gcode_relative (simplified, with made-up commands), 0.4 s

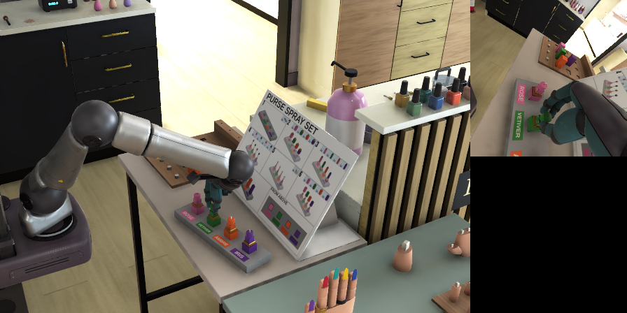R 471 -142 86, -4 9 -100, 18 98 8, 9, tips 15 36 124, 25 60 125, 6 61 125, -10 43 56, -22 42 51. Base. Camera -84 -1344 1033, 39 76 -51, 89 -45 1

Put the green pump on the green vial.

G91 G1 X-1.0 Y2.8 Z-0.2 A0.0 B0.1 C-38.9 S0.0
